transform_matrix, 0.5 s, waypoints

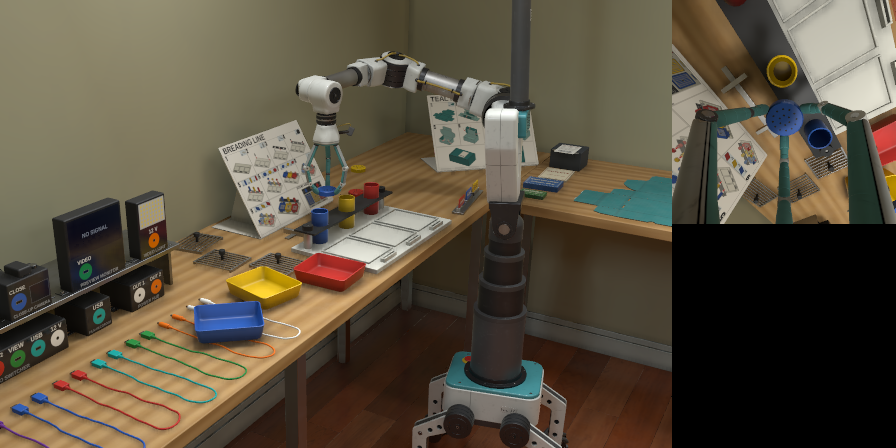R 532 108 1000, -1 0 -100, -23 97 0, 52, tips 0 -32 198, 29 17 199, -27 16 199. Base. Camera -186 2384 1794, 27 -89 -35, -96 -29 0
matrix: -0.974 -0.227 -0.006 0.532 -0.227 0.974 -0.003 0.108 0.006 -0.002 -1.000 1.000; gripper: 0.052; thumb: 0.000 -0.032 0.198; index: 0.029 0.017 0.199; middle: -0.027 0.016 0.199
base: 0.000 0.000 0.000

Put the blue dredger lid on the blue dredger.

matrix: -0.981 -0.192 0.002 0.527 -0.192 0.981 0.000 0.200 -0.002 -0.001 -1.000 0.992; gripper: 0.036; thumb: 0.000 -0.018 0.195; index: 0.006 0.003 0.192; middle: -0.005 0.005 0.193
